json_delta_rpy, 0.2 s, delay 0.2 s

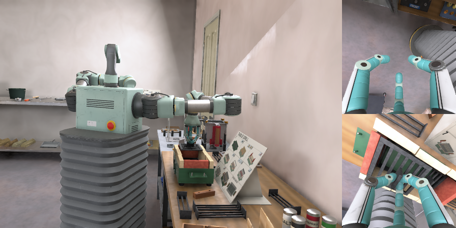R 332 -331 172, 2 1 -100, -92 -40 -2, 2, tips 0 -14 146, 6 4 145, -5 4 145. L 466 139 239, 0 1 -100, -40 -92 -1, 47, tips 0 32 146, 27 -16 147, -27 -16 146. Base. Camera -1225 -768 517, 93 34 -12, 34 -94 4

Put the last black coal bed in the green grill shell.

{"right": {"grip": 0.16}}
